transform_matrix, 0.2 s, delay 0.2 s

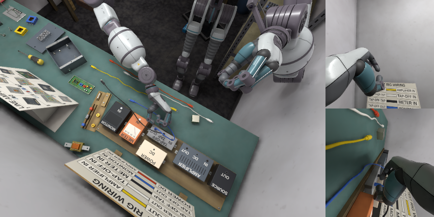R 745 -86 865, 89 -1 -45, 3 100 3, 11, tips 26 35 134, 26 77 135, 9 55 92. L 689 70 1310, 68 -51 -52, -69 -21 -70, 5, tips 24 -40 133, 27 -77 135, 8 -54 93. Base. Camera 908 -15 1650, -32 -9 -94, -33 94 3
right matrix: -0.446 0.028 0.894 0.745 0.037 0.999 -0.013 -0.086 -0.894 0.028 -0.447 0.865; gripper: 0.011; thumb: 0.026 0.035 0.134; index: 0.026 0.077 0.135; middle: 0.009 0.055 0.092
left matrix: -0.248 -0.688 0.682 0.689 -0.833 -0.208 -0.513 0.070 0.495 -0.695 -0.522 1.310; gripper: 0.005; thumb: 0.024 -0.040 0.133; index: 0.027 -0.077 0.135; middle: 0.008 -0.054 0.093
base: 0.000 0.000 0.000

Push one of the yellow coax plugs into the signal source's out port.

right matrix: -0.489 0.083 0.868 0.702 0.123 0.992 -0.026 -0.085 -0.863 0.094 -0.496 0.892; gripper: 0.006; thumb: 0.024 0.040 0.133; middle: 0.009 0.055 0.093
left matrix: -0.247 -0.688 0.683 0.688 -0.833 -0.209 -0.512 0.070 0.495 -0.695 -0.521 1.310; thumb: 0.024 -0.039 0.134; index: 0.026 -0.077 0.135; middle: 0.009 -0.054 0.093
